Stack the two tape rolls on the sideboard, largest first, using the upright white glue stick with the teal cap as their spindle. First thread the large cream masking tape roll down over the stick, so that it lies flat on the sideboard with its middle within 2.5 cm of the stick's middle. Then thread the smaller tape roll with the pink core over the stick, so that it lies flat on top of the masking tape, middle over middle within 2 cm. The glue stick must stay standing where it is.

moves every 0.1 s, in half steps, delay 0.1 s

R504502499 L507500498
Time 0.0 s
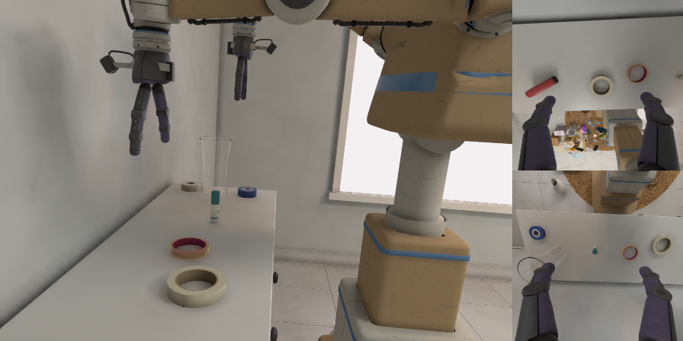C512 R490503497500600500494500400126t500426646i500574647e534424529 L456524405500600500506500600126t500575646i500426647e514466384

R504506499 L506504500
R504516499e492526498 L506516500e500506500
R504532501e489550501 L508532500e498518499
R504546501e487564500 L507544498e498530499
R504556501e487566500 L504554499e498536499
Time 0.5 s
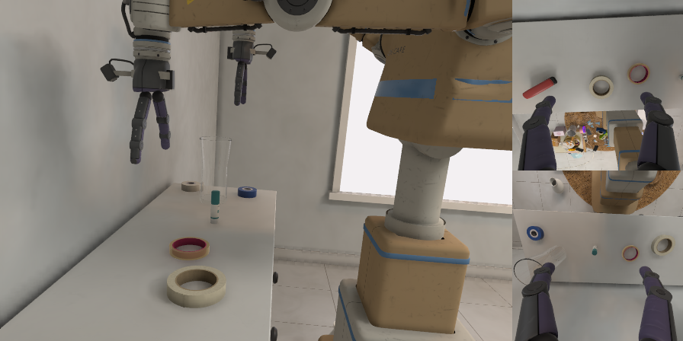C512 R490506497500600500494500400126t500426646i500574647e533429530 L457528405500600500506500600126t500575646i500426647e514469383

R504554499e490560499 L506554500e498536499
R504550499e495550494 L509548499e498532499
R504544499e498542493 L507542498e498530499
R504542499e498538493 L507542498e498528499
R504540501e498536493 L507540498e498526499
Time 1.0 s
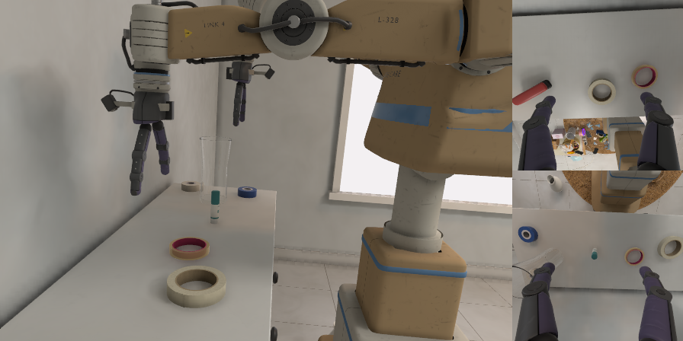C512 R490520497500600500494500400126t500426646i500574647e531444531 L457541405500600500506500600126t500575646i500426647e514479383

R504540501e500534494 L504538499e497524501
R504542501e500536492 L506540500e497524501
R504546499e498540493 L506544500e497524501
R504542499e498540493 L506540500e499522502
R504540499e500538494 L505538497e499522502
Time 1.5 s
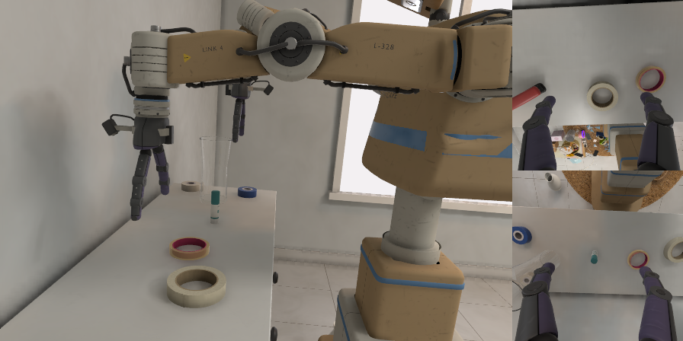C512 R490530497500600500494500400126t500426646i500574647e531454531 L457551405500600500506500600126t500575646i500426647e513486383

R504532501e503532490 L507530498e498522499
R504520499e503518490 L506518500
L506506500
hold
hold
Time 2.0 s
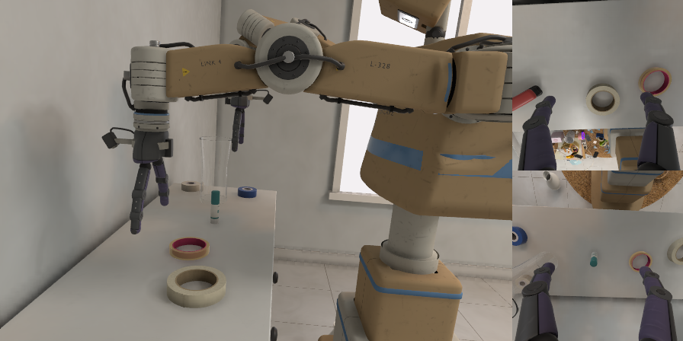C512 R490536497500600500494500400126t500426646i500574647e531461531 L456556405500600500506500600126t500575646i500426647e513491383

R504504501
hold
R502508488499496504500
R500514465495488509500e499494489
R499522443491482514500e501490484
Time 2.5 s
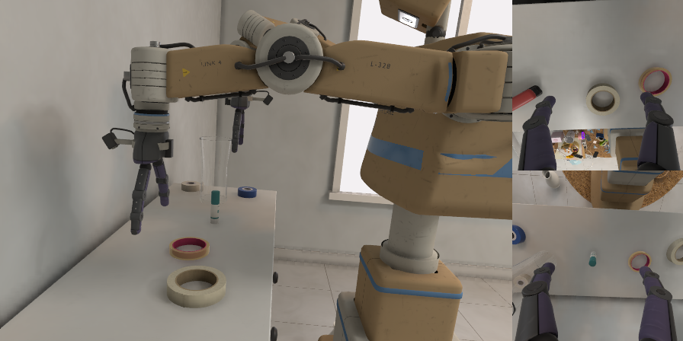C512 R489537495498600499496499400126t500426646i500574647e531461531 L457557405500600500506500600126t500575646i500426647e513491383

R497528428490476518500e500492481
R496536419490474520500e494506479
R493536414487472521500
R493538414487472521500
R494538410487470523500
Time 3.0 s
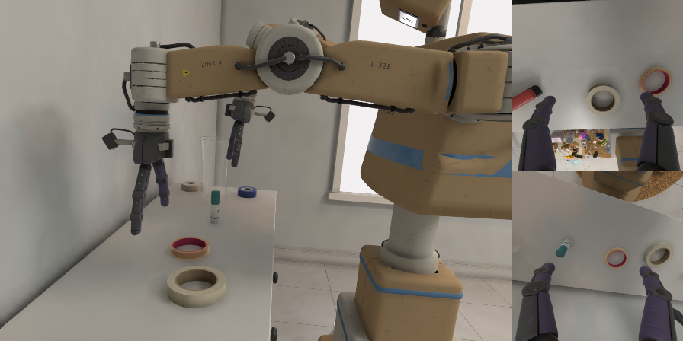C512 R487543478486599491515493401126t500426646i500574647e530462527 L457557405500600500506500600126t500575646i500426647e513491383

R494538412487470521500
R494540412487470521500
R493540414487472523500
R492542416487470523500
R492542416487470523500
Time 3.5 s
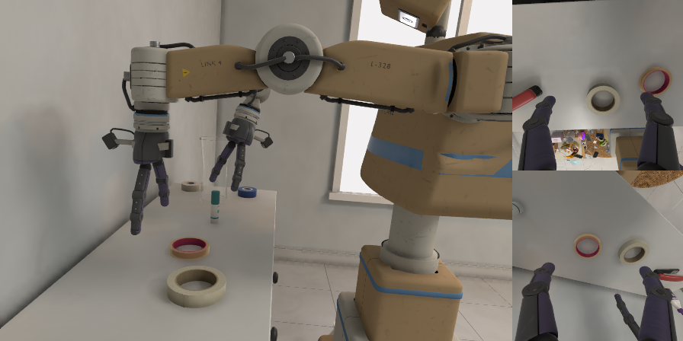C512 R484554452471592473545488411126t500426646i500574647e525471519 L457557405500600500506500600126t500575646i500426647e513491383

R492544416487470523500
R492546416487472523500
R492546418487472523500
R494548419487470523500
R491552420487470523500
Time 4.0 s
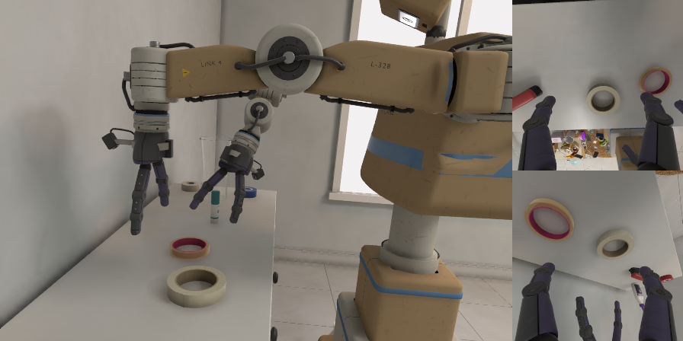C512 R481564430464582456568490427126t500426646i500574647e522483510 L457557405500600500506500600126t500575646i500426647e513491383

R491550426489472522500e504552461
R493550433489474522500e506552460
R496542444490478518500e508552469
R496538457491482514500e508554480
R497530470493488510500e508546488
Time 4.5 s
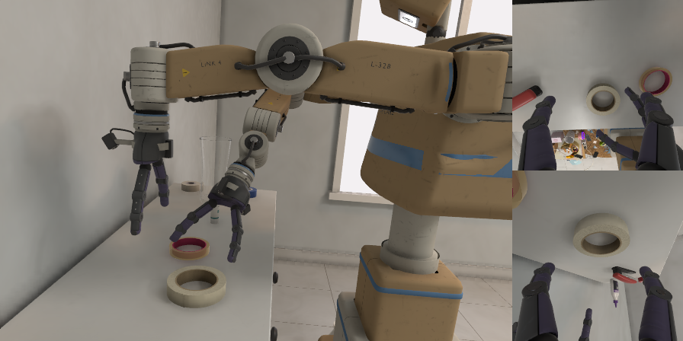C512 R479576412463572441584498445126t500426646i500574647e523498500 L457557405500600500506500600126t500575646i500426647e513491383

R497522482495492509500e506534494
R500512492
hold
hold
R501502503
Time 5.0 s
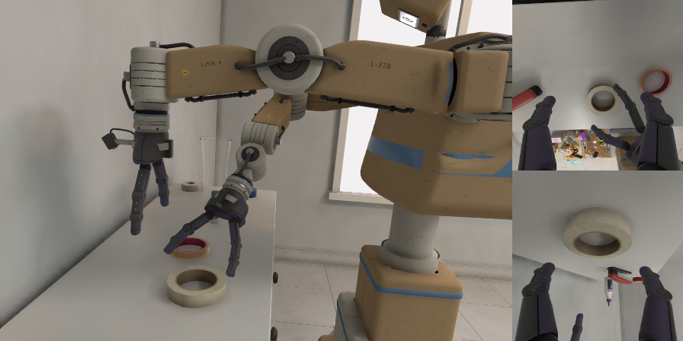C512 R479579408463568437587500450126t500426646i500574647e525506498 L457557405500600500506500600126t500575646i500426647e513491383

hold
R501506503t500505500i500495500
R501526503
R501546503t500504500i500496500
R502552501498500499500t500506502i500491503e514548496
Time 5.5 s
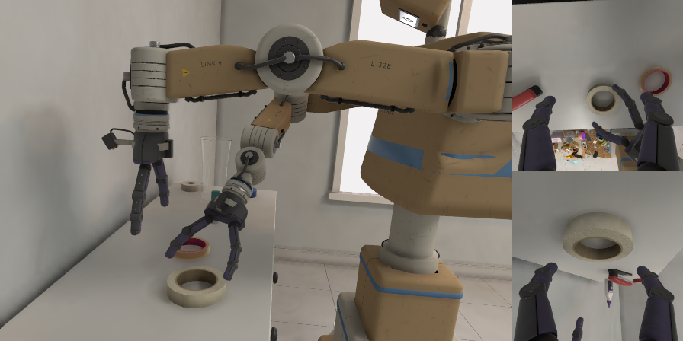C512 R478583408463569437586500450122t500430646i500569647e525507497 L457557405500600500506500600126t500575646i500426647e513491383

R502546501t500501500i500499500
R503534505t500504501i500492502
R503522503t500509502i500484502
Rt500498499i500504498
R502504501i500509497
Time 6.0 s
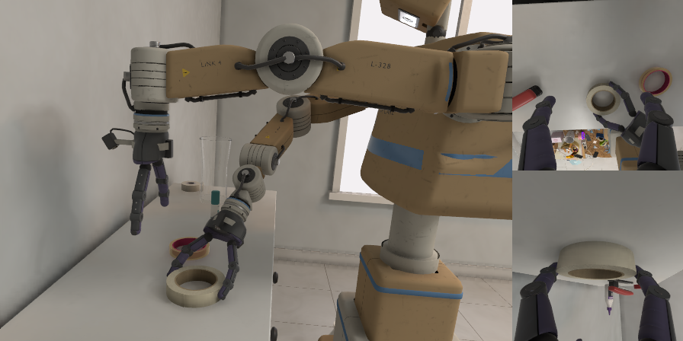C512 R478591408464568437586499450106t500436648i500559649e528516496 L457557405500600500506500600126t500575646i500426647e513491383

Rt500494498i500511497
Rt500506499i500496499
Rt500514500i500489500
Ri500488500
Rt500502501i500496501
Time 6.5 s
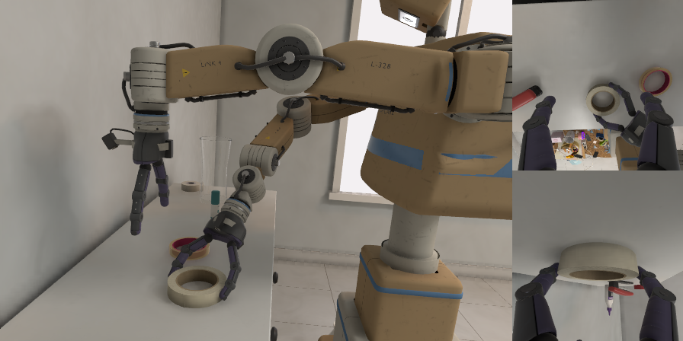C512 R478592408464568437586499450104t500440646i500561646e528517495 L457557405500600500506500600126t500575646i500426647e513491383

Rt500511502i500480503
Rt500522501i500465501
Rt500527500i500460499
Rt500528500i500459498
Rt500528499
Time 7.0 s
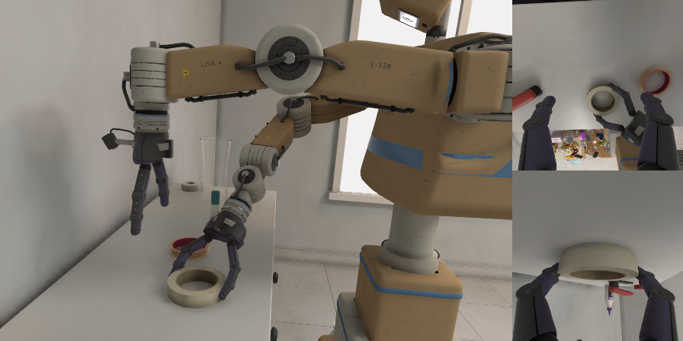C512 R478592408463568437586500450102t500441647i500560647e528517495 L457557405500600500506500600126t500575646i500426647e513491383

hold
hold
hold
hold
R503502503
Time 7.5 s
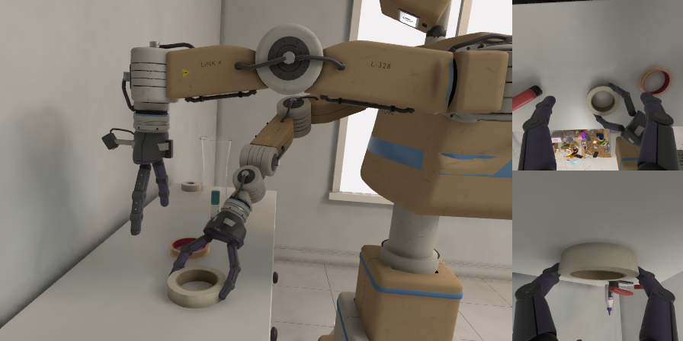C512 R478592408464568437586499450101t500442646i500560647e528517495 L457557405500600500506500600126t500575646i500426647e513491383

hold
hold
R503498503
R503480505
R501458509
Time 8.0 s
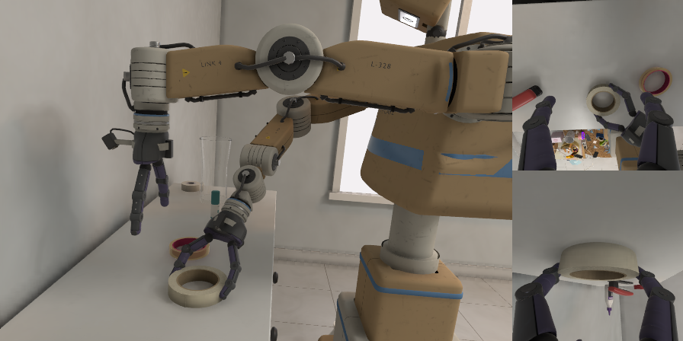C512 R479592409464568437586499450101t500442646i500560647e528517496 L457557405500600500506500600126t500575646i500426647e513491383

R502438528499510502500
R502428547500520500500
R502424570500526500500e477436568
R501432586500530500500e483440574
R501446599500530500500e490450579
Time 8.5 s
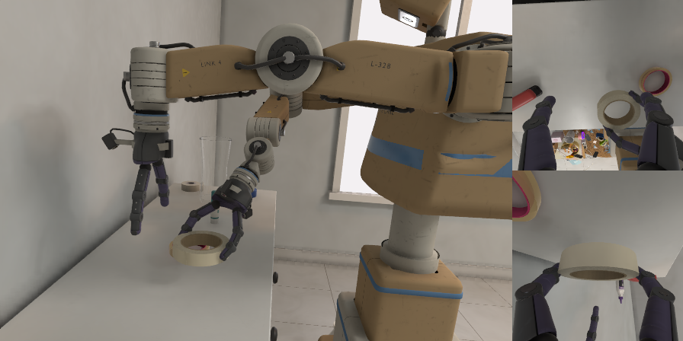C512 R478575420454568443578500438101t500442646i500560647e523505508 L457557405500600500506500600126t500575646i500426647e513491383

R501454607500530500500e496456580
R500464609500530500500e503468578
R499474611500532500500e506472575
R498480615500532500500e511472572
R499486613500530500500e517476568
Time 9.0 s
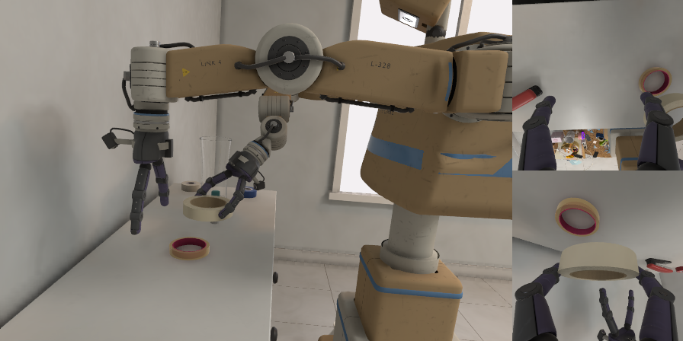C512 R478565445441568455561500420101t500442646i500560647e522496528 L457557405500600500506500600126t500575646i500426647e513491383

R500490617501532498500e516480570
R500494617501532498500e522480563
R498498615500532500500e523484561
R498500615500532500500e527488561
R499504606502530501500e524492551
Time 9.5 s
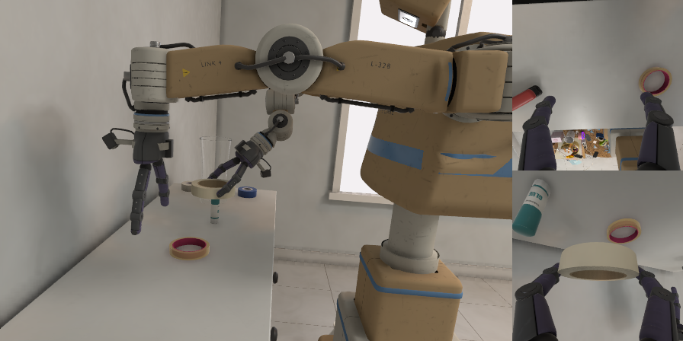C512 R478562474432568472537499407101t500442646i500560647e528492546 L457557405500600500506500600126t500575646i500426647e513491383

R499506598502526501500e528490546
R498508581500522500500
R500506563501518498500
R502506542501514498500
R500504527502508501500
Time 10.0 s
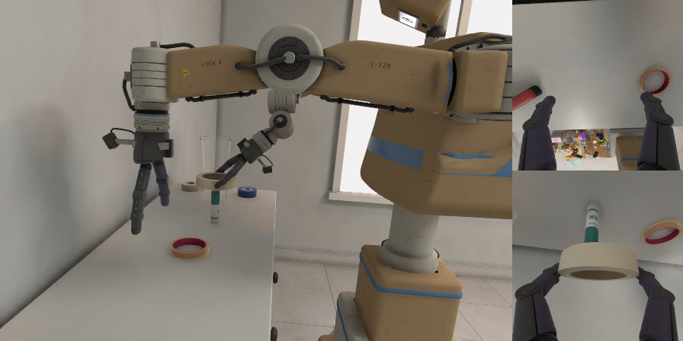C512 R477562499428568488515499401101t500442646i500560647e534492558 L457557405500600500506500600126t500575646i500426647e513491383

R500504513
hold
R503500499
hold
R503504499
